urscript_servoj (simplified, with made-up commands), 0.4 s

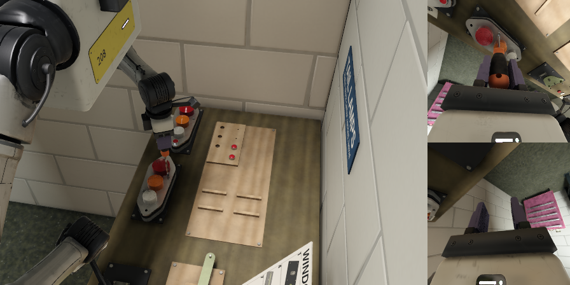R joints -1 55 -85 118 -148 55 101, -4 -207 116, -38 23 -90, -51 -86 0, 44. L joints -31 25 -41 134 -3 -95 74, 105 137 202, 0 0 -100, 46 -89 0, 31. Torso joints 692. Camera 423 -656 1010, -15 70 -70, 98 20 -1
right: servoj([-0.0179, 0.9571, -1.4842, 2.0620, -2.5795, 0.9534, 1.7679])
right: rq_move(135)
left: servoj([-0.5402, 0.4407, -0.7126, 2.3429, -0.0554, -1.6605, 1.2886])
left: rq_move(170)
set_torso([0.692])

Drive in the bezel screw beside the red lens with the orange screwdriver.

right: servoj([-0.0182, 0.9571, -1.4842, 2.0617, -2.5800, 0.9524, 1.7679])
left: servoj([-0.7287, 0.1669, -0.4667, 2.3425, -0.1929, -1.6142, 1.8170])
left: rq_move(254)
